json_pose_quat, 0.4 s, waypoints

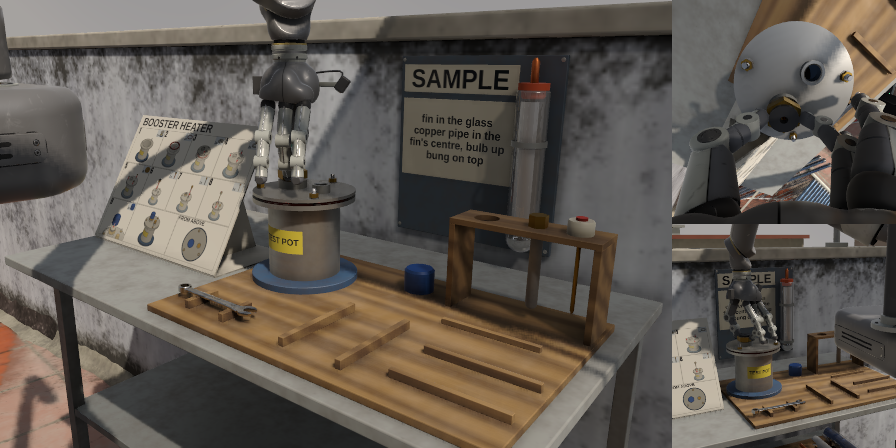R 642 251 212, -1 -2 -100, -79 -61 2, 40, tips 0 -33 175, 30 96 176, 0 30 178, -30 95 177. Base. Camera -30 -565 385, 67 70 -26, 72 -69 0
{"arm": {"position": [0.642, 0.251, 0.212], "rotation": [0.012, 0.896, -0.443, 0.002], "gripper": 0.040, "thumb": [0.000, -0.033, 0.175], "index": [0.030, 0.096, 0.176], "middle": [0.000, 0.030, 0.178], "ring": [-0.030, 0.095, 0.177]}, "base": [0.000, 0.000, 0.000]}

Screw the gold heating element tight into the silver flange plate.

{"arm": {"position": [0.641, 0.251, 0.213], "rotation": [0.013, 0.628, -0.778, 0.009], "gripper": 0.025, "thumb": [0.000, -0.014, 0.169], "middle": [0.000, 0.001, 0.168], "ring": [-0.030, 0.095, 0.176]}}
